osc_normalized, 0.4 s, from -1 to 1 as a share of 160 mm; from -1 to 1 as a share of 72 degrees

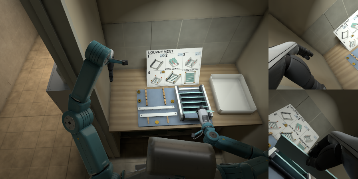R 477 -290 167, 61 -13 -78, 78 -3 62, 0, tips 15 40 124, 21 53 125, 5 54 125. L 515 207 603, 0 0 -100, -100 0 0, 96, tips 15 12 123, 21 -106 124, 4 -106 125. Base. Camera -37 119 1216, 57 -1 -82, -7 -100 -4

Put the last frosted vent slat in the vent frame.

[0.000, -0.075, -0.161, -0.009, -0.019, 0.002, 1.00, 0.000, 0.000, 0.000, 0.000, 0.000, 0.000, 0.000, 0.000, 0.000, 0.000, 0.000, 0.000, 0.000, 0.000, 0.000, -1.00, 0.000, 0.000, 0.000, 0.000, 0.000, 0.000, 0.000, 0.000, 0.000, 0.000, 0.000, 0.000]
